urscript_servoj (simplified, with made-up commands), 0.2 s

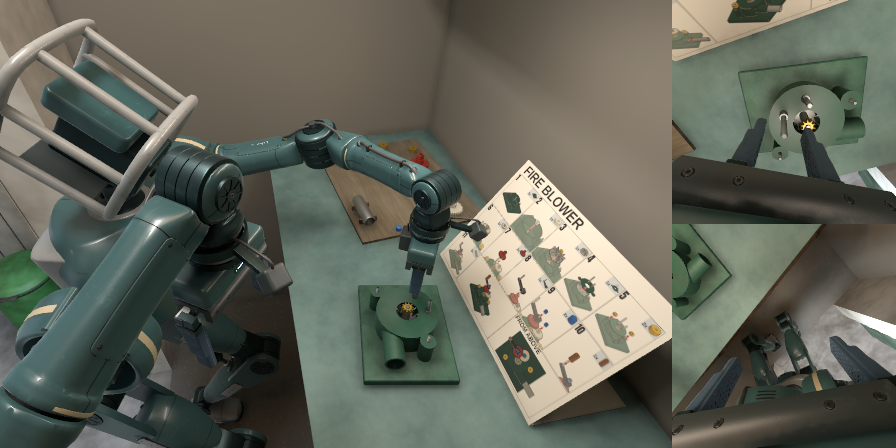R joints 151 52 -100 111 -40 112 -94, 277 -221 303, -1 0 -100, -35 -94 0, 110. L joints 106 3 -93 52 105 -97 -147, 555 9 129, 0 -1 -100, -29 -96 1, 44. Torso joints 253. Base. Camera 416 -517 733, -3 75 -67, 100 5 1
right: servoj([2.6368, 0.9157, -1.7449, 1.9317, -0.6910, 1.9543, -1.6454])
right: rq_move(0)
left: servoj([1.8487, 0.0523, -1.6301, 0.9116, 1.8289, -1.6998, -2.5649])
left: rq_move(152)
set_torso([0.253])
set_base([0.000, 0.000, 0.0000])

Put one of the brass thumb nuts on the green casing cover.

right: servoj([2.6366, 0.9151, -1.7450, 1.9324, -0.6910, 1.9534, -1.6447])
left: servoj([1.9078, 0.0439, -1.6334, 0.8611, 1.8700, -1.7470, -2.5645])
